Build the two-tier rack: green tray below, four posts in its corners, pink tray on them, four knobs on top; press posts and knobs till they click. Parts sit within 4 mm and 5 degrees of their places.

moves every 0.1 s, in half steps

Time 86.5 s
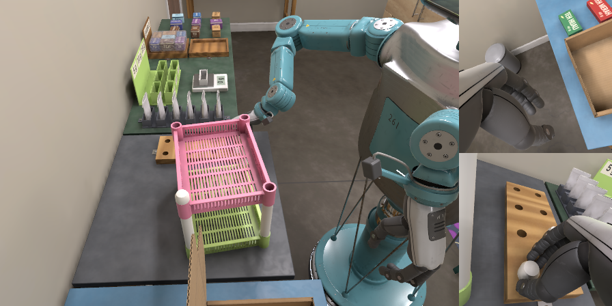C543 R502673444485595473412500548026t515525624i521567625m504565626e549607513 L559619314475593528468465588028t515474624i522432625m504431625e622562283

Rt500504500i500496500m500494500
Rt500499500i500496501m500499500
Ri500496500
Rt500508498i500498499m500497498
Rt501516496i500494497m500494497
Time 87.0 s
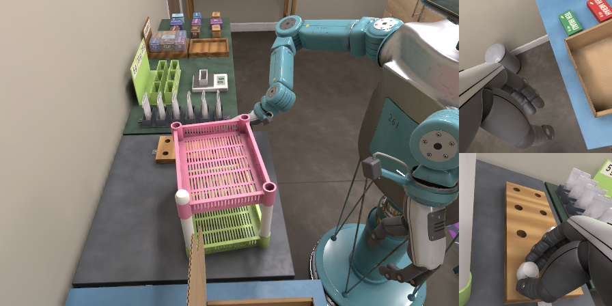C543 R502673444485595473412500548023t515525624i521565625m504563625e549607513 L559619314475593528468465588028t515474624i522432625m504431625e622562283

Rm500494498
R500496500
R500480500t501512497
R500456500i499493498m501494498
R500428500
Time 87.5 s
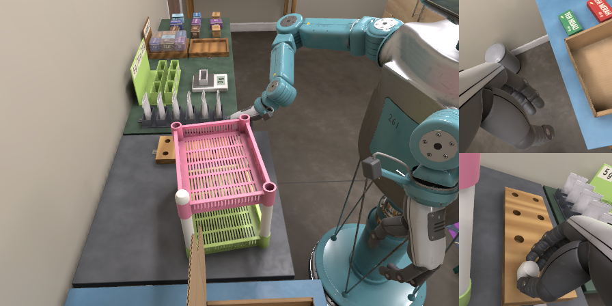C543 R502668444485595473412500548022t516527624i521565625m504563626e549606514 L559619315475593528468465588028t515474624i522432625m504431625e622562283

R500406500
R500390498500494500500
R501386496500490500500t500513497e506452513
R502384492500486498500e504450511
R502384488500482498500e504454509
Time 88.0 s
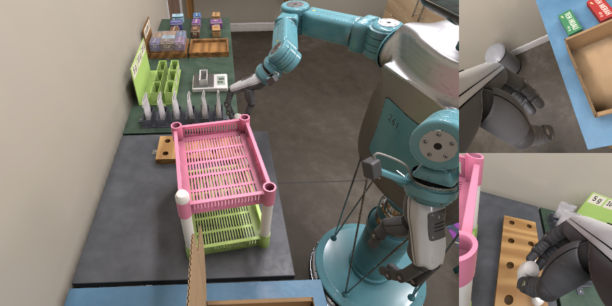C543 R502638443488595472409500541022t516527624i521565625m504563626e550595517 L559619314475593528468465588028t515474624i522432625m504431625e622562283

R506386481500478500500e502458502
R511388474500476500500
R517396456500476500500
R524408441500474500500
R532436421500474500500
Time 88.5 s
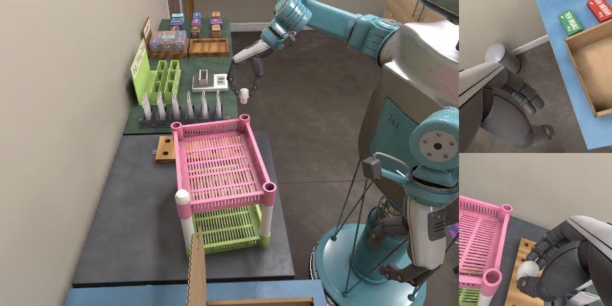C543 R507611432493595470402499520021t516527624i521565625m504563626e548585513 L559619314475593528468465588028t515474624i522432625m504431625e622562283

R539464406500474500500e459474441
R541490396500474500500e457478428
R538504391500474500500t501514496i500492498e458484422
R530510388498476500500t501516496i500491498m500493498
R522512386498476500500t501518495i499490497m500492497
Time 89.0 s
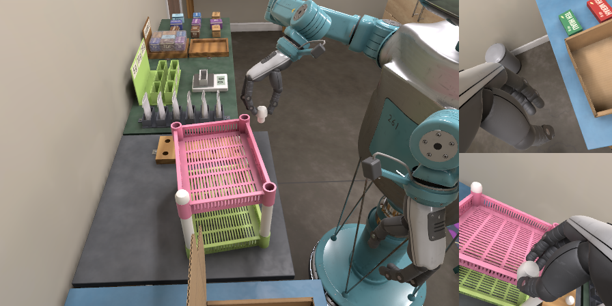C543 R516610407500595470400500499021t516527624i521565625m504563626e537580494 L559619315475593528468465588028t515474624i522432625m504431625e622562283

R516512385498478500500i499490497
R510512386500480500500
R502510384500484500500e483498401
R498510385498488500500e491494398
R497512391
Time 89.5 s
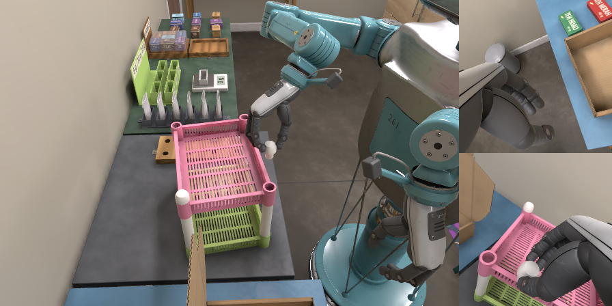C543 R519613375506595470402501482021t516528624i521565625m504563626e531580468 L559619314475593528468465588028t515474624i522432625m504431625e622562283

R495514401
R495516424
R496516448
R499510475
R500502492500500502500t500512497i500493498m501494498
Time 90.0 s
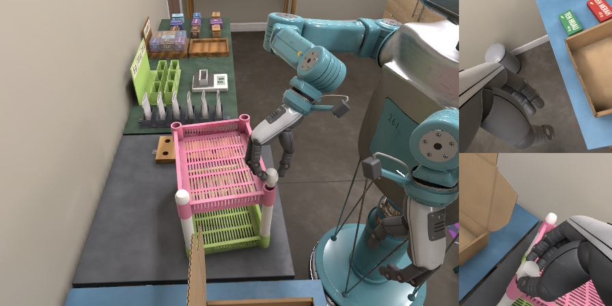C543 R518616360506595470402500482021t516527624i521565625m504563626e532581451 L559619314475593528468465588028t515474624i522432625m504431625e622562283

hold
hold
hold
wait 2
R498500502
hold
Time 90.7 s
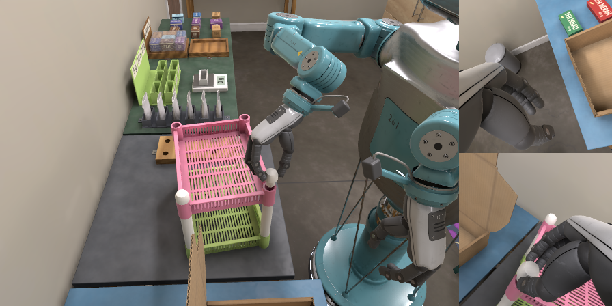C543 R518616360505595470402500482021t516527624i521565625m504563626e532581451 L559619314475593528468465588028t515474624i522432625m504431625e622562283

hold
hold
R498502500506500501500
R498502500512500502500
R498504498
R500506498504500501500
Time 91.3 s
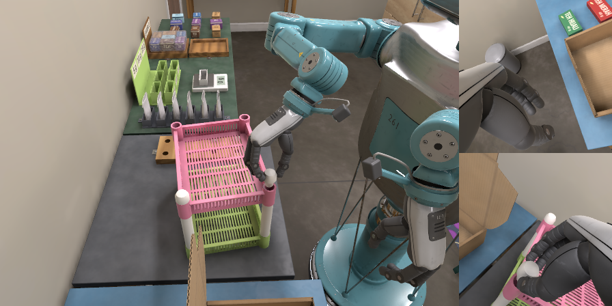C543 R517617360504597475402500482021t516527624i521565625m504563626e532580449 L559619314475593528468465588028t515474624i522432625m504431625e622562283

R500510500
R500512500
R500516500
R500518500
hold
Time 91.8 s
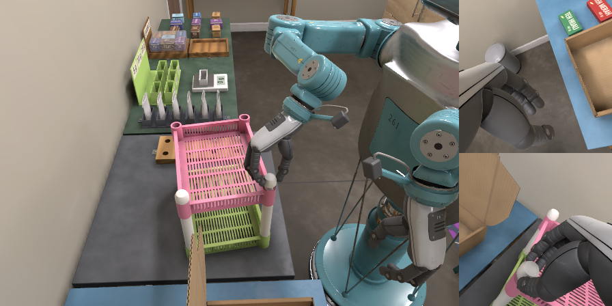C543 R517620360504597476402500482021t516527624i521564625m504563626e532582449 L559619314475593528468465588028t515474624i522432625m504431625e622562283

hold
hold
R500510500e500498502
R500516500t500509498i499495499m500496499
R500512500t500503499i500498499m500499499
R500504500t500499500i500501500m500501500
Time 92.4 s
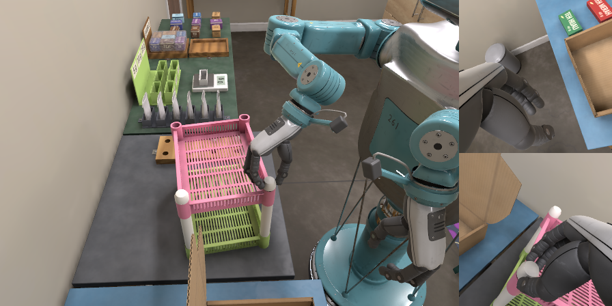C543 R517622360504597475402500482022t515527624i521565625m504563626e532583449 L559619314475593528468465588028t515474624i522432625m504431625e622562283

Rt500499500i500501500m500501500
Rt500499500i500502500m500502500
Rt500498500i500503500m500503500
Rt500495500i500506500m500507500
Rt500494500m500508500
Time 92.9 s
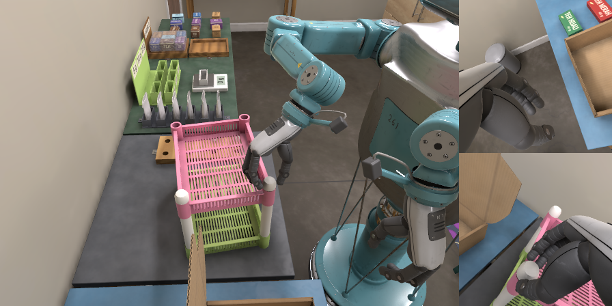C543 R517623360504597476402500482032t515522624i521570625m504569626e532583449 L559619314475593528468465588028t515474624i522432625m504431625e622562283

Rt500497500
Ri500502500
R500498500
R500486500
R504472499
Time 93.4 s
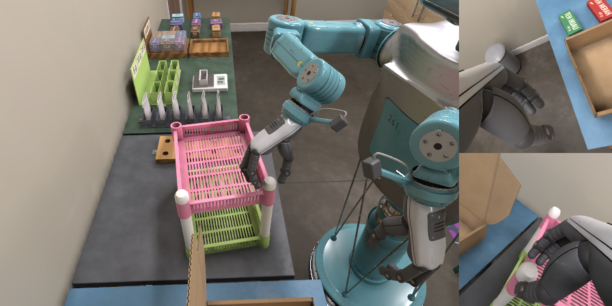C543 R517622360504597475402500482037t515520624i521573625m504573626e532582449 L559619314475593528468465588028t515474624i522432625m504431625e622562283

R515468497
R523472496
R529484496
R530494494
R519504496
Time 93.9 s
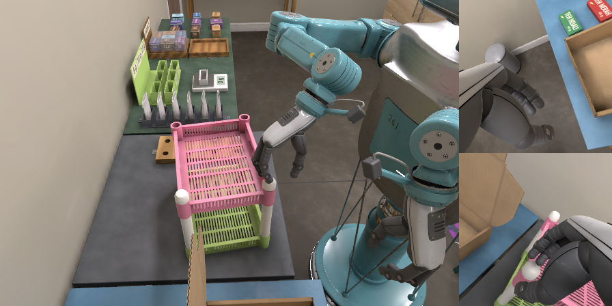C543 R524616359504597475402500482037t515520624i521573625m504573626e533579447 L559619315475593528468465588028t515474624i522432625m504431625e622562283

R509512498
R502518500
R500522500
R500526500
R500530500
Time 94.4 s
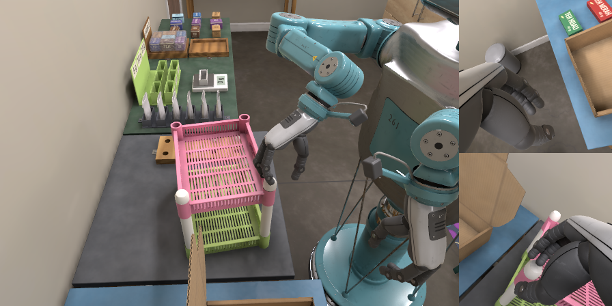C543 R524618359502597475402498482036t515520624i521573625m505571623e533580447 L559619315475593528469465588028t515474624i522432625m504431625e622562283

R502532500
R502534500m499503503
Rm499504504
Rm499505505
Rm499506506
Rm499507506
Rm498508507
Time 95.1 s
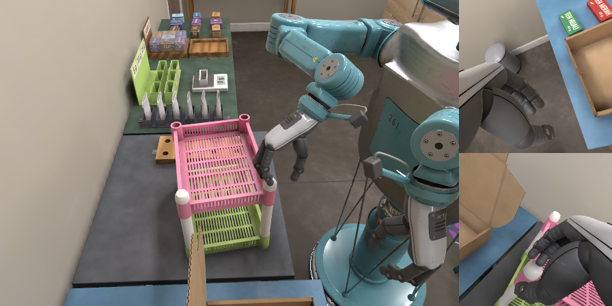C543 R523618359501597474402496482036t515520624i521573625m505570623e533581447 L559619315475593528469465588028t515474624i522432625m504431625e622562283

hold
R504520501t500499500i500501500m498510507
R504500501e502490500
R502480502m498510505
R495466503
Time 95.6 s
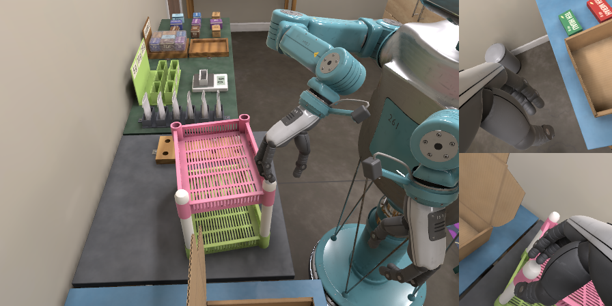C543 R524615359503597476402499482042t515520624i521574625m503580629e533578447 L559619314475593528468465588028t515474624i522432625m504431625e622562283

R486454518m500500498
R474448540m501495496
R459460563498504500500m502494496
R447482581498510500500m501496498
R442504590500514500500e492506582
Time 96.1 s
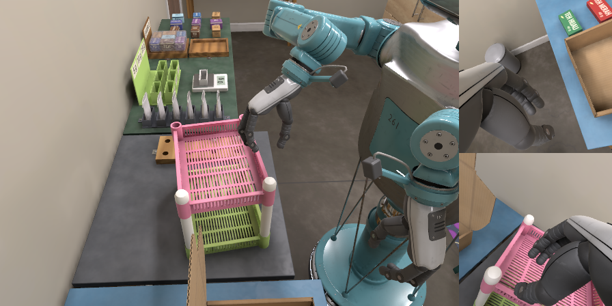C543 R515606373503597474401499487039t515519624i521574625m504575625e532575458 L559619315475593528469465588028t515474624i522432625m504431625e622562283

R442516590500518500500
R443522591498520500500
R445526593498522500500
R447526594498524500500
R451526594500526500500e512516574
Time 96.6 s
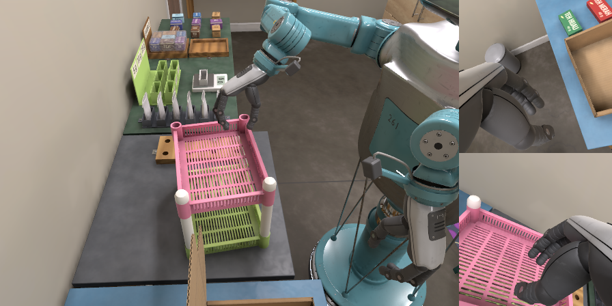C543 R500612397498596472400499506039t515519624i521574625m504574625e532581479 L559619315475593528469465588028t515474624i522432625m504431625e622562283

R455526595500526502500e516514572
R460526598498526502500e519518569
R464528601498526500500e523520570
R466528601498528500500e526518566
R470526602498528500500e530514565
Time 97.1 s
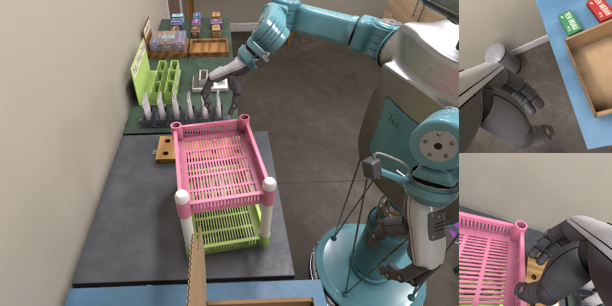C543 R491618420491596472404499527039t515519624i521574625m504574625e537585497 L559619315475593528469465588028t515474624i522432625m504431625e622562283

R474528601498526500500
R476532599498526502500
R479544598500524502500
R481560588500524500500
R483574576498522500500
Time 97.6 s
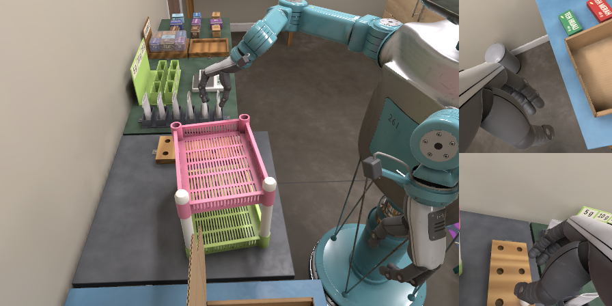C543 R484630447484595473413500550039t515519624i521574625m504574625e546591512 L559619315475593528469465588028t515474624i522432625m504431625e622562283

R487586565498520500500
R490594551498518500500e517528518
R493602537500516500500e509526508
R495606526e506532503
R497604518500504502500e502532498
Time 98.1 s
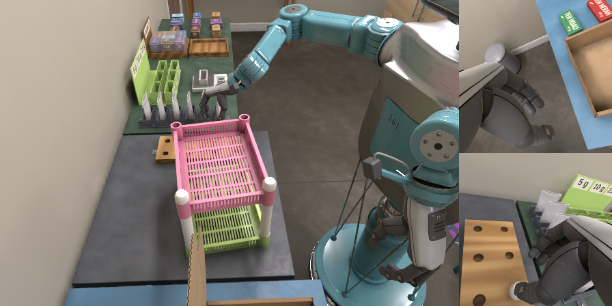C543 R482653458481595475420500560039t515519624i521574625m504574625e550599516 L559619314475593528468465588028t515474624i522432625m504431625e622562283

R498598510
R499584504
R502564500
R500538500
R500516500
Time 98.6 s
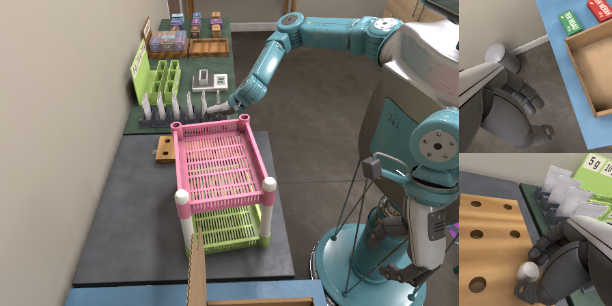C543 R481672459480595474421500561039t515519624i521574625m504574625e550605515 L559619315475593528468465588028t515474624i522432625m504431625e622562283

hold
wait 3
Rt500505500i500496500m500495500
hold
Ri500496500m500495500
Rt500504500i500496500m500495500
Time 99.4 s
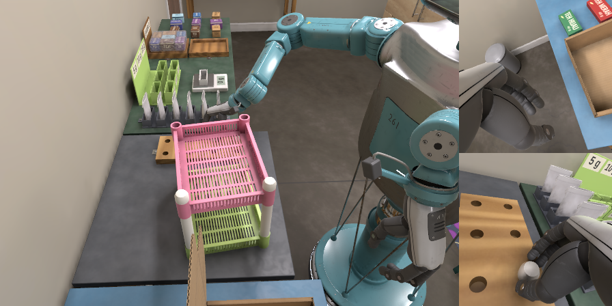C543 R481673459480595474421500561031t515524624i521570625m504570625e550606515 L559619314475593528468465588028t515474624i522432625m504431625e622562283

Rt500504500i500496500m500495500
Rt500504500i500496500m500495500
Rt500504500i500496500m500494500
Rt499499500i500496500m500499500
Rt500504499i500499500m500498499
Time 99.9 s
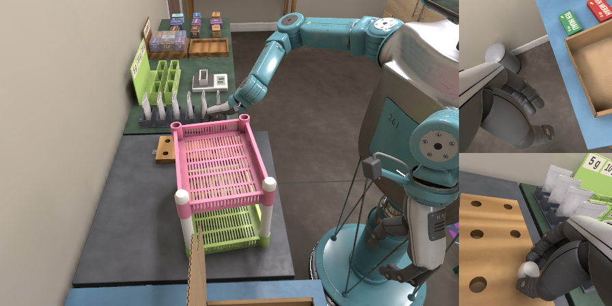C543 R481672459480595474421500561024t516526625i522565625m504564626e550606515 L559619314475593528468465588028t515474624i522432625m504431625e622562283

Rt500512497i499495498m500497498
Rt501519494i499492497m500495497
Rt501519495i499490497m501494498
R500490500i500489497m501493498
R500472500t500511497i500492498m501494498
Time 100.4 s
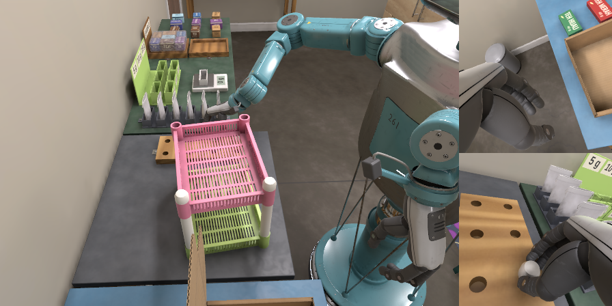C543 R481672459480595474421500561021t516529624i521565625m504565626e550605515 L559619314475593528468465588028t515474624i522432625m504431625e622562283

R498448500
R498424498
R496408491500496498500t501512497i499493498e499464506
R490400480500492498500e492460498
R484400466500488500500
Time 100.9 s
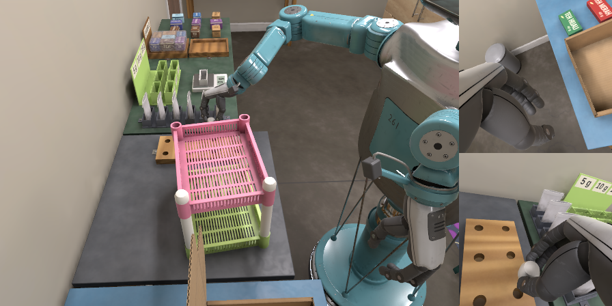C543 R480652457481595474419500559022t516528624i521565625m504564625e550598516 L559619315475593528468465588028t515474624i522432625m504431625e622562283

R478404455500486500500
R472412446500484500500
R468420435500482500500
R463428428500482500500
R462434421500482500500e461468437
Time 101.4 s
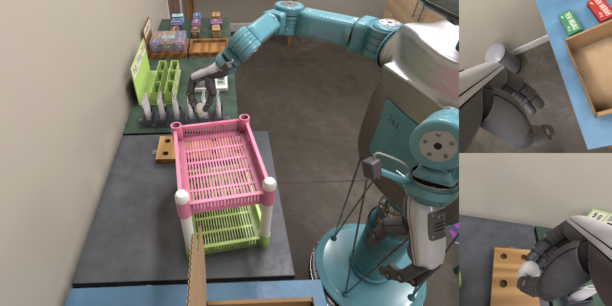C543 R473630442486595471411500546022t516528624i521565625m504564625e542592506 L559619315475593528468465588028t515474624i522432625m504431625e622562283

R461438419500484502500
R461442417500486502500
R461450419500490500500
R460456421500494500500
R468474435
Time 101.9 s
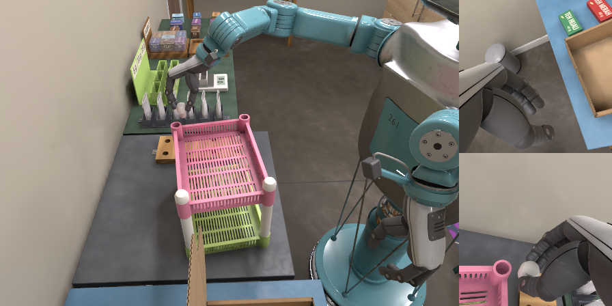C543 R463616421489595470407501536022t516528624i521565625m504564625e533585486 L559619314475593528468465588028t515474624i522432625m504431625e622562283

R480496455t500513497i500492498
R488510477500500502500i500493498
R494508491
R498502498i499493498
hold
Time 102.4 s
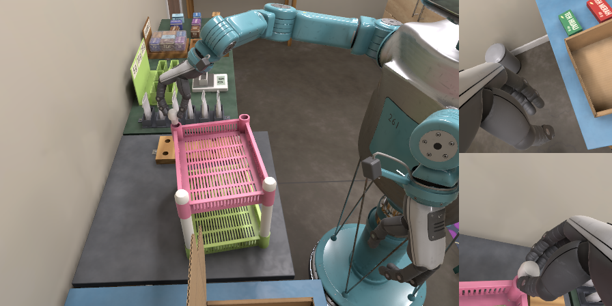C543 R460616415489595470407500536022t516528624i522565625m504564625e532585479 L559619315475593528468465588028t515474624i522432625m504431625e622562283

hold
R502504500499500504500
R502506500500500508500
R502510500
R500514500
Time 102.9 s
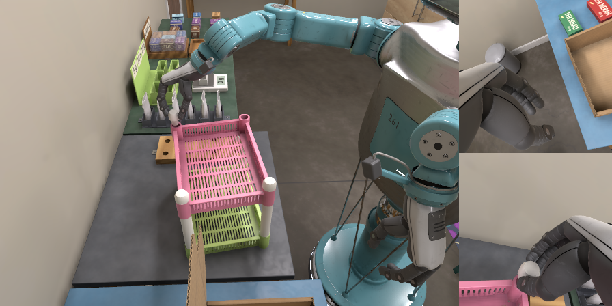C543 R461617415485594470407496536022t516528624i521565625m504564625e532586481 L559619315475593528468465588028t515474624i522432625m504431625e622562283

R500518500
R500518500
hold
R500504500
hold
hold
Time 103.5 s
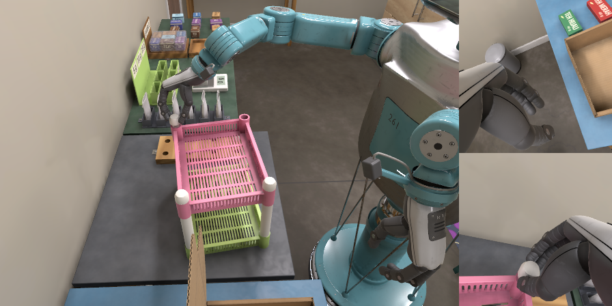C543 R461620415485594470407497536022t516528624i521565625m504564625e532587481 L559619314475593528468465588028t515474624i522432625m504431625e622562283

R500508500e500494500
R500516500t500509498i500495499m500496499e500500502
Rt500503500i500498500m500499500
R500506500t500499500i500501500m500501500
Rt500499500i500501500m500501500
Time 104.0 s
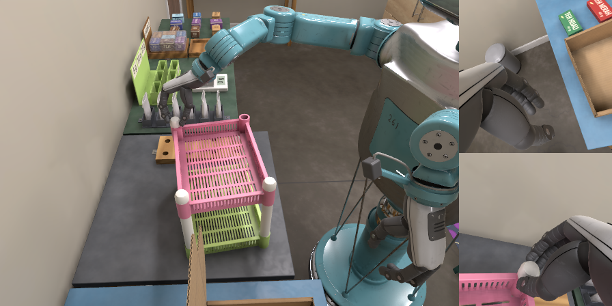C543 R461622415485594470407497536023t516527625i522565625m504565626e532587481 L559619314475593528468465588028t515474624i522432625m504431625e622562283

Rt500498500i500502500m500502500
Rt500498500i500502500m500503500
Rt500494500i500506500m500507500
Rt500495500
Rt500497500
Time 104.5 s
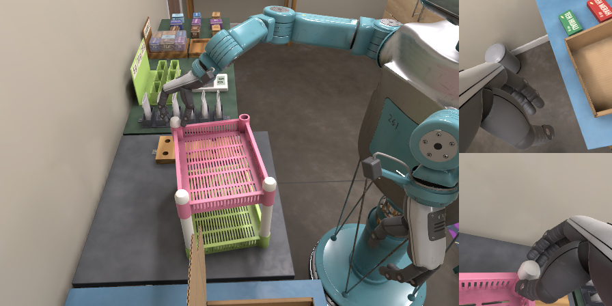C543 R461623415485594470407497536034t516522625i522571625m504571626e532587481 L559619314475593528468465588028t515474624i522432625m504431625e622562283

hold
R500498500
R500486500
R502472498
R510468492
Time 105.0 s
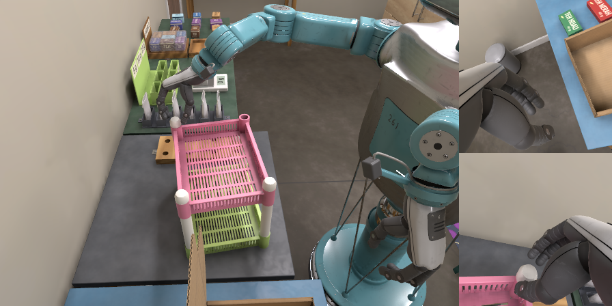C543 R461619414485594470407496536037t516521625i522573625m504573626e532586481 L559619315475593528468465588028t515474624i522432625m504431625e622562283

R517474485
R522484480
R524494480
R515506487
R505514495
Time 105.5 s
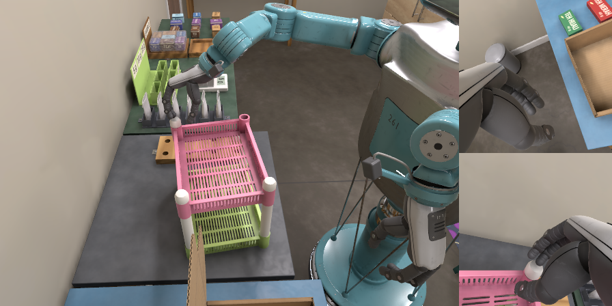C543 R466617410485594470407496536036t516521625i522573625m504573625e532585480 L559619314475593528468465588028t515474624i522432625m504431625e622562283

R500518500
R500524500
R500530500
R500534500
R500538500
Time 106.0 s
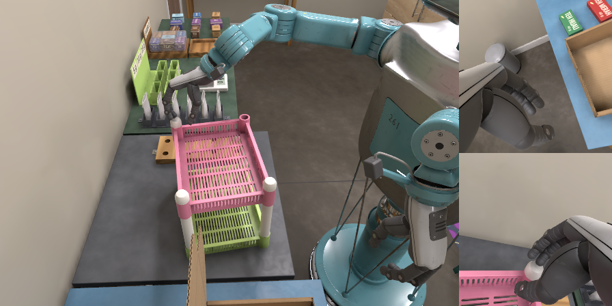C543 R465617411483594470407494536036t516521625i522573625m505571623e532586480 L560619315475593528469465588028t515474624i522432625m504431625e622562283

R500540500m499502503
Rm499503504
R502538498m498504505
hold
Rm498505506
